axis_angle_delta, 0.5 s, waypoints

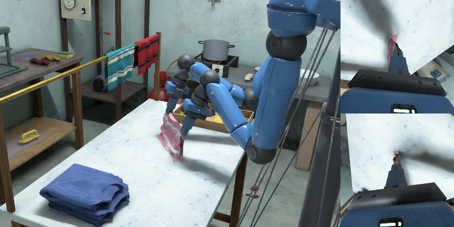R 545 -57 125, 22 18 -96, -74 -61 -28, 2. L 413 101 125, 32 16 -93, 70 62 35, 2. Base. Camera -29 1349 759, 35 -85 -39, -92 -39 5

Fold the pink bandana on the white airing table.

right position: 3.8 3.4 3.3; rotation: 0.63 -0.77 -0.11 6.8; gripper: 0.4
left position: 4.1 3.5 3.6; rotation: 0.74 -0.67 0.00 7.6; gripper: 0.0
base: 0.0 0.0 0.0
